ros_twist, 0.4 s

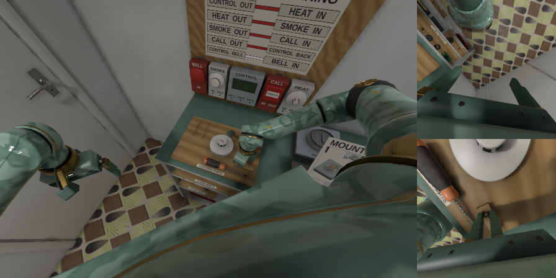R 297 -271 879, -1 0 -100, 54 -84 0, 15. L 359 231 1050, 0 0 -100, 0 100 0, 110. Base. Camera 90 -27 1513, 50 -21 -84, -38 -92 0

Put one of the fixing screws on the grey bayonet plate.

right_twist: {linear: {x: 0.001, y: 0.000, z: 0.014}, angular: {x: 0.00, y: 0.00, z: 0.00}}
right_gripper: {position: 0.000}
left_twist: {linear: {x: 0.000, y: 0.000, z: 0.000}, angular: {x: 0.00, y: 0.00, z: 0.00}}
left_gripper: {position: 0.110}
cmd_vel: {linear: {x: 0.000, y: 0.000}, angular: {z: 0.000}}
